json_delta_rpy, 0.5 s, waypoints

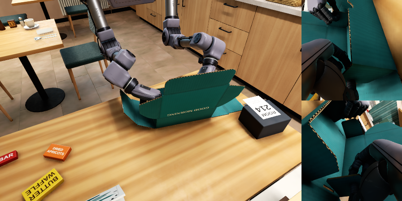R 625 -111 50, 44 8 -89, 31 92 23, 0, tips 8 32 108, 21 44 106, 5 51 67, -12 42 56, -28 39 51. L 606 119 39, 47 6 -88, -23 97 -5, 0, tips 15 -36 108, 21 -49 108, 5 -45 62, -12 -43 56, -28 -40 51. Base. Camera 1101 -300 567, -71 25 -66, 36 93 -4

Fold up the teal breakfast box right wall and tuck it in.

{"right": {"position": {"x": -16.3, "y": -7.3, "z": -17.8}, "rotation": {"roll": 2.6, "pitch": -1.1, "yaw": 8.2}, "thumb": {"thumb_x": 10.7, "thumb_y": 20.8, "thumb_z": -8.6}, "index": {"index_x": -0.8, "index_y": -6.8, "index_z": -5.9}, "middle": {"middle_x": 0.0, "middle_y": -1.9, "middle_z": 0.2}, "ring": {"ring_x": 0.1, "ring_y": 1.0, "ring_z": -0.4}, "little": {"little_x": 0.1, "little_y": 0.6, "little_z": -0.8}}, "left": {"position": {"x": -2.1, "y": 1.6, "z": -4.7}, "rotation": {"roll": 0.2, "pitch": 0.2, "yaw": 0.2}, "thumb": {"thumb_x": 6.0, "thumb_y": -16.0, "thumb_z": -8.1}, "index": {"index_x": -1.0, "index_y": 13.1, "index_z": -9.2}, "middle": {"middle_x": 0.0, "middle_y": -0.2, "middle_z": 0.8}, "ring": {"ring_x": 0.1, "ring_y": 0.1, "ring_z": 0.0}, "little": {"little_x": 0.2, "little_y": -0.1, "little_z": -0.1}}}
